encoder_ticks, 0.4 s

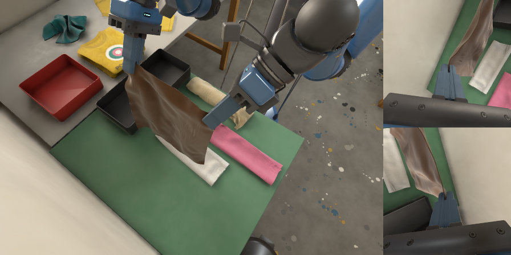R joints -6 17 126 5 -107 102, 570 -148 1145, 59 14 -80, 81 -10 58, 2. L joints -11 16 124 13 -99 116, 571 67 1144, 59 -35 -73, -81 -25 -53, 2. Torso joints 762. Base. Camera 763 158 1503, -38 -28 -88, -60 80 1
1981,2243,3486,2100,834,3206,2,1920,2231,3461,2198,925,3370,2,762,0,0,2048

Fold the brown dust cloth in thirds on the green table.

1981,2245,3486,2100,832,3206,3,1919,2231,3463,2198,922,3372,3,756,0,0,2048
